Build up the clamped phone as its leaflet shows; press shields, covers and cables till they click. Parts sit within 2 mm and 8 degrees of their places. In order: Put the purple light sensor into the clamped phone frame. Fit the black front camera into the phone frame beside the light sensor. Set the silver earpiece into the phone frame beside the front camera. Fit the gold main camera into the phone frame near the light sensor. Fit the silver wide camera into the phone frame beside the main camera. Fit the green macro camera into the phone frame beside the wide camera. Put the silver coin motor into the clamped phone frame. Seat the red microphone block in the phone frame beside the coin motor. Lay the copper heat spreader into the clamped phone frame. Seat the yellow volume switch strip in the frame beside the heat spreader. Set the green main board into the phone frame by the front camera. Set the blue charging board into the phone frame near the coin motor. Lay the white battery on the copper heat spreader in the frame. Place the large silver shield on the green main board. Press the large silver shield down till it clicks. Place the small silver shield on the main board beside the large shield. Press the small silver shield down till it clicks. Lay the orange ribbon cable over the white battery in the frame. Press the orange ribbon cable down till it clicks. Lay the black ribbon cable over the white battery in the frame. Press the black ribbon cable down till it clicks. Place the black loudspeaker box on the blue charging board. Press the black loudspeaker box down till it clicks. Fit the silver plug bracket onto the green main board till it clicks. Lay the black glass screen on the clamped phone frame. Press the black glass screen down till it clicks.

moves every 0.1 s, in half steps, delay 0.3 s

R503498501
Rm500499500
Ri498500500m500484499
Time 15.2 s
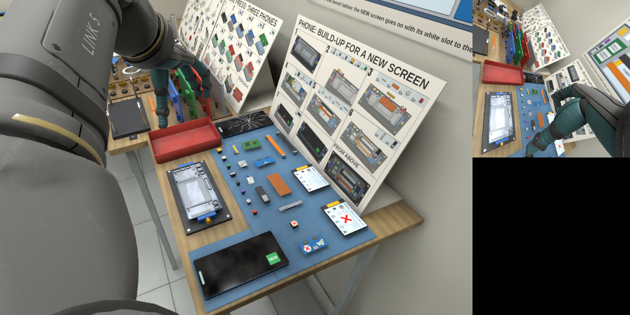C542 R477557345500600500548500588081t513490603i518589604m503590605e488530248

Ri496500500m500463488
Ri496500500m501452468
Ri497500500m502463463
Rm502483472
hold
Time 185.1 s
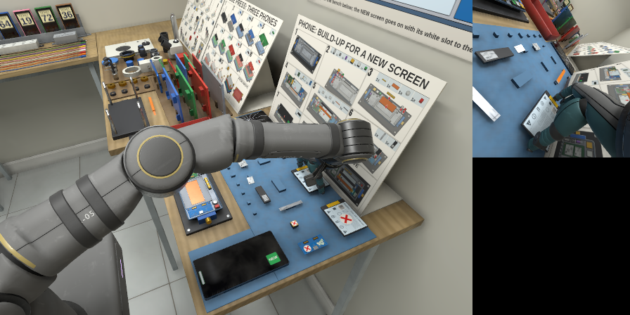C542 R539623369514599505461500592054t513494605i512584605m505536561e471565321

R500486500
R497472499m500500497
R493454497
R477452494499500503500
R450462489499500506500m500500498
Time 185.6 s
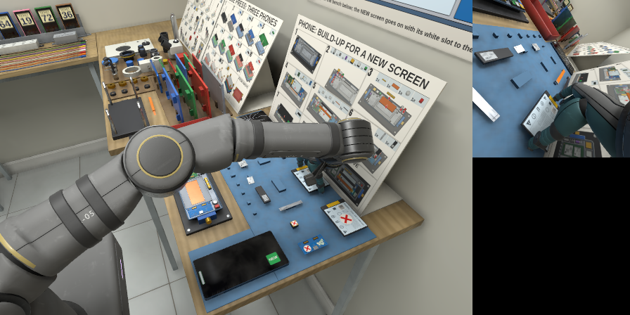C542 R539622369514599505461500592052t513495605i512583605m505537557e471564321

R416480485498500508500
R388492482497500509500
R370496477496500512500m500501498
R364498474496500512500
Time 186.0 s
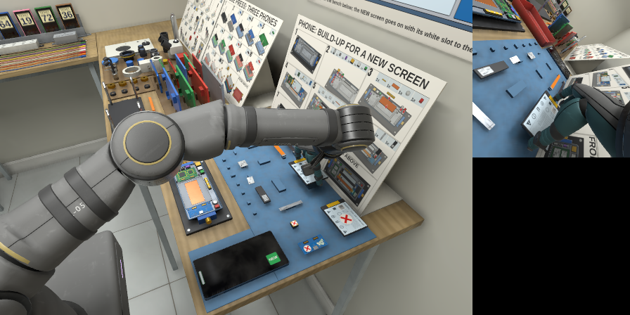C542 R533615368512599505462500592052t513495605i512583605m505537555e464555324

R362498475496500512500
R362500475494498513500
R362498475494498513500
R362498475495498515500
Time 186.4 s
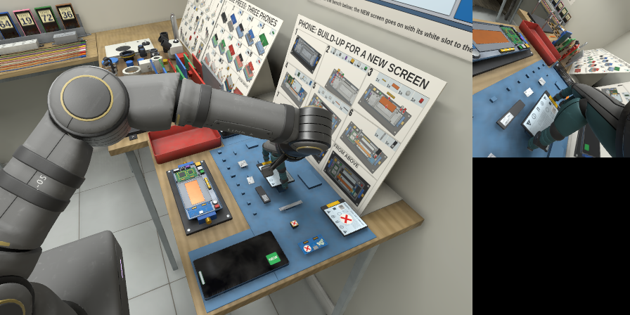C542 R511615364506600504462499592053t513495605i512583605m505537553e446542329

R370498477496500512500
R383500478496500512500
R410500482497500509500e452462462
R440498489e472474471
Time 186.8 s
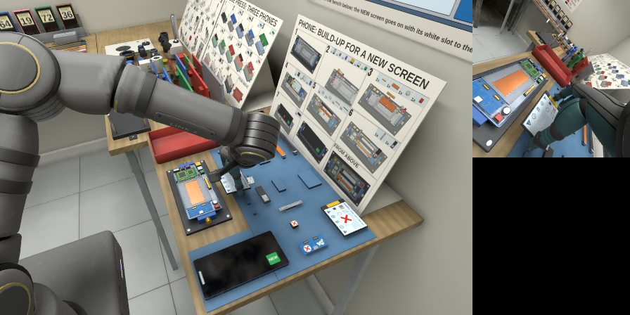C542 R487615361499600502461498592053t513495605i512583605m505538553e430532325

R472498494498500504500e488486482
Re496496493
R499500498
hold
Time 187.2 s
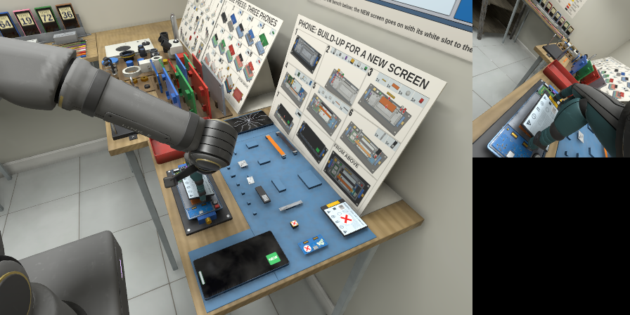C542 R471615358494600500462498592053t513495605i512583605m505538553e423527319

hold
hold
hold
hold
R502502499
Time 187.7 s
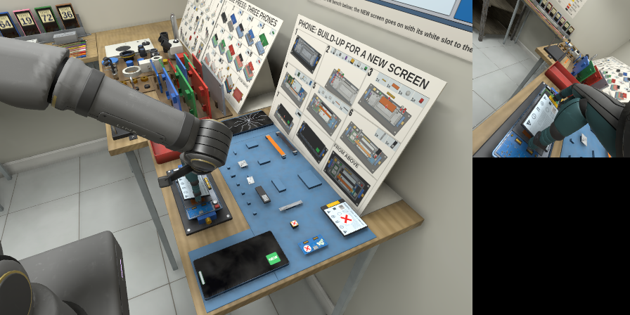C542 R470615358493600499462498592053t513495605i512583605m505538553e423527319

R502506499501498502500
R502510499
R502512499
R502510499
R502506499
R502504499
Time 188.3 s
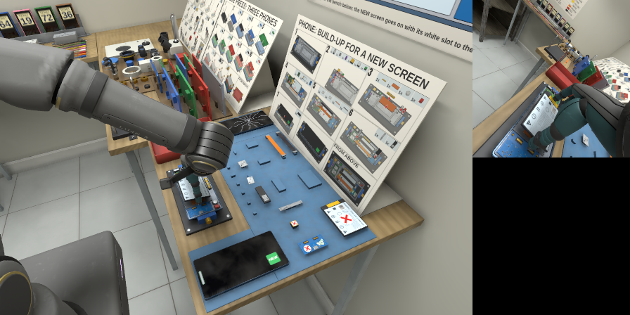C542 R470616358493600500461497592053t513495605i512583605m505538553e424528320

R502504499
hold
hold
hold
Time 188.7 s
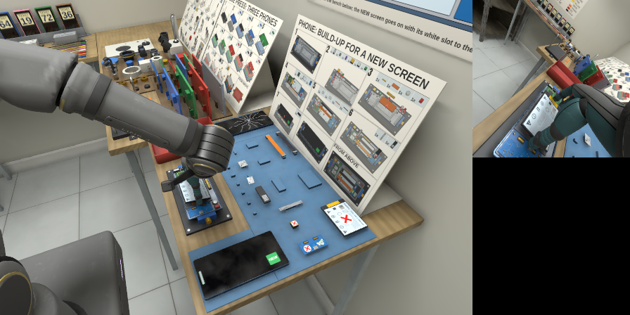C542 R470618358493600500461498592053t513495605i512583605m505538553e424528321

R502498496
hold
hold
R502500499497500499500
R502502499494500499500
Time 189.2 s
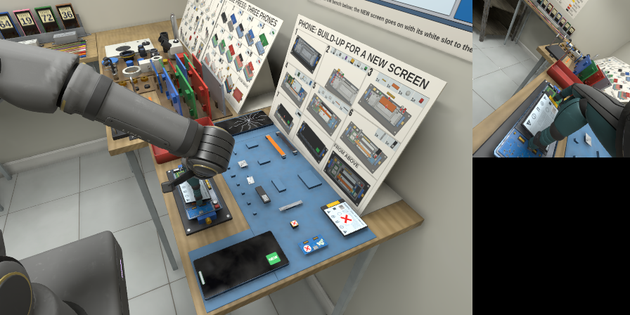C542 R470618358493600500461498592053t513495605i512583605m505538553e424528321

R503502501
R506500501
hold
hold
